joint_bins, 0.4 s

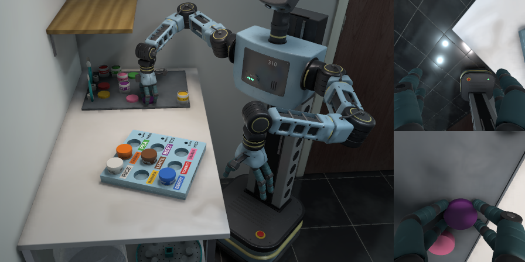R joints 66 112 -79 125 -89 75 127, 296 -459 842, 0 0 -100, 41 91 0, 36, tips 19 -24 131, 19 28 131, -19 31 131, -19 -28 131. L joints 88 44 -74 85 -93 104 -50, 532 238 948, 0 0 -100, 0 -100 0, 112, tips 19 66 131, 19 -66 131, -19 -66 131, -19 66 131. Torso joints 612. Base. Camera 1218 634 1676, -61 -53 -58, -67 74 2

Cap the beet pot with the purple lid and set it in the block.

129 129 131 128 130 132 127 48 128 128 128 128 128 128 128 128 128 128 128 128 128 128 128 128 128 128 128 255 128 128 128 128 128 128 128 128 128 128 128 128 128 128 128 128
